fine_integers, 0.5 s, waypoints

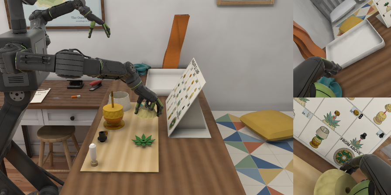R 586 -177 100, -8 1 -100, 99 -15 -8, 85, tips 15 -5 125, 24 95 126, 6 95 125, -10 42 56, -22 42 51. L 355 468 344, 0 0 -100, -100 0 0, 96, tips 15 12 123, 21 -106 124, 4 -106 125, -13 -107 122, -28 -104 102. Base. Camera 458 -1341 650, 10 92 -38, 99 -11 -1
58613,-17714,9990,-23331,-20115,740,8477,1509,-500,12481,2356,9483,12598,591,9472,12515,-1035,4198,5606,-2186,4168,5067,35470,46777,34365,-22226,22197,-9,9600,1504,1197,12309,2110,-10565,12424,399,-10619,12530,-1256,-10692,12154,-2816,-10436,10223,0,0,0

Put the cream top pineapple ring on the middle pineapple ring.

45970,-14192,20730,-23311,-20101,795,6992,1602,1785,12684,2269,8411,12702,599,8542,12505,-1012,4184,5626,-2149,4167,5058,35497,46735,34338,-22225,22209,-1,9600,1502,1195,12310,2112,-10563,12425,399,-10616,12531,-1257,-10692,12153,-2817,-10434,10224,10,-1,2
